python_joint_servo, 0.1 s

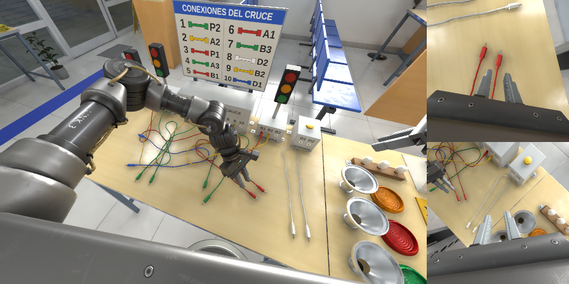R joints 143 71 -124 127 -68 18 -76, 441 -374 297, 30 30 -91, 71 -71 0, 26. L joints 89 8 -114 100 -38 12 -120, 397 -63 54, -30 -46 -84, -84 54 0, 25. Torso joints 727. Base. Camera 125 12 617, 62 10 -78, 16 -99 0
right.servo_j([2.504, 1.236, -2.167, 2.219, -1.195, 0.320, -1.318])
right.gripper.move(0.026)
left.servo_j([1.547, 0.137, -1.985, 1.744, -0.666, 0.209, -2.090])
left.gripper.move(0.025)
torso.move(0.727)
base.move(0.000, 0.000, 0.000)

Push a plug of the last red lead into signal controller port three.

right.servo_j([2.504, 1.238, -2.167, 2.218, -1.196, 0.321, -1.320])
left.servo_j([1.507, 0.079, -1.987, 1.717, -0.658, 0.167, -2.075])
